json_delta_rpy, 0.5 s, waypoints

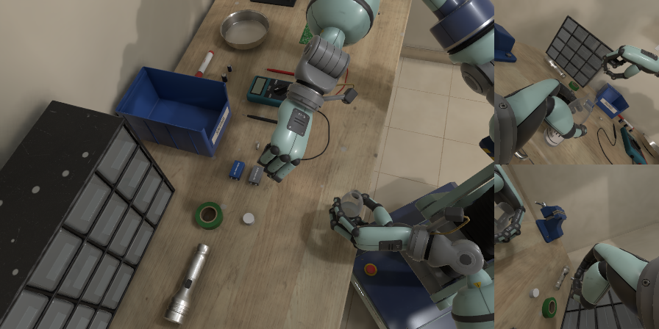R 565 -237 181, 58 -10 -81, 50 82 26, 0, tips 18 36 107, 19 52 108, 7 45 64, -10 42 58. L 440 -147 80, 0 -95 -30, -100 0 0, 29, tips 15 -22 125, 24 -63 125, 6 -68 125, -10 -40 66. Camera 671 58 771, -11 -48 -87, -90 42 -12

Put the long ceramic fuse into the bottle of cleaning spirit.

{"right": {"position": {"x": -44.5, "y": 33.8, "z": 6.9}, "rotation": {"roll": -7.6, "pitch": -17.1, "yaw": 17.6}, "thumb": {"thumb_x": 0.7, "thumb_y": 3.0, "thumb_z": -0.8}, "index": {"index_x": 1.0, "index_y": -4.7, "index_z": -3.1}, "middle": {"middle_x": 0.0, "middle_y": 0.0, "middle_z": -0.1}, "ring": {"ring_x": 0.0, "ring_y": 0.0, "ring_z": -0.1}}, "left": {"position": {"x": 0.2, "y": -1.5, "z": -2.5}, "grip": 0.06, "thumb": {"thumb_x": 2.3, "thumb_y": -28.7, "thumb_z": -8.4}, "index": {"index_x": -2.3, "index_y": 11.5, "index_z": -4.1}, "middle": {"middle_x": -0.3, "middle_y": 14.9, "middle_z": -5.2}, "ring": {"ring_x": 0.0, "ring_y": -0.4, "ring_z": -6.9}}}
